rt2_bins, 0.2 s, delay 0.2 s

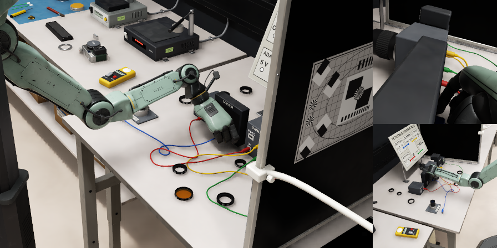R 474 -599 21, 23 -29 -93, -79 -62 0, 14, tips 21 32 129, 24 80 131, 8 52 82, -13 49 72. Base. Camera -1091 -648 1098, 83 10 -55, 15 -99 5

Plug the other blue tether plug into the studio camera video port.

0 119 139 144 122 121 144 224 128 128 128 128 128 128 127 128 129 128 128 129 128 128 128
